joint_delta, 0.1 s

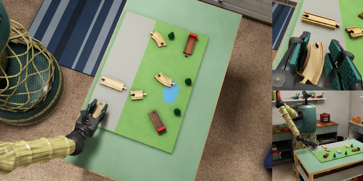R joints 132 39 5 114 48 -36 34, 664 -230 60, 19 81 -55, 97 -23 0, 39. Torso joints 600. Camera 840 -532 1409, -2 29 -96, 98 21 4

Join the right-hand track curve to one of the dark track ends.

R505480521494518511522490
